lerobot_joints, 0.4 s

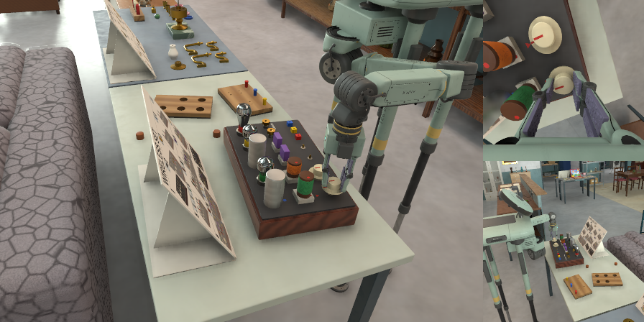R joints -114 102 80 108 75 96 122, 466 399 117, 0 0 -100, -89 46 0, 32. Torso joints 617. Base. Camera 960 1015 727, -29 -75 -60, -94 34 3
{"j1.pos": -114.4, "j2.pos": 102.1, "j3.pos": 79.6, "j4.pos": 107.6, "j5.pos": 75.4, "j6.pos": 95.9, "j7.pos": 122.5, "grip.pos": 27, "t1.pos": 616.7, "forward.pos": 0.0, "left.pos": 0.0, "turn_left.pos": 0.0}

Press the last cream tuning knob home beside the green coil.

{"j1.pos": -114.2, "j2.pos": 101.7, "j3.pos": 79.5, "j4.pos": 107.6, "j5.pos": 75.8, "j6.pos": 96.1, "j7.pos": 122.6, "grip.pos": 18, "t1.pos": 616.6, "forward.pos": 0.0, "left.pos": 0.2, "turn_left.pos": 0.0}
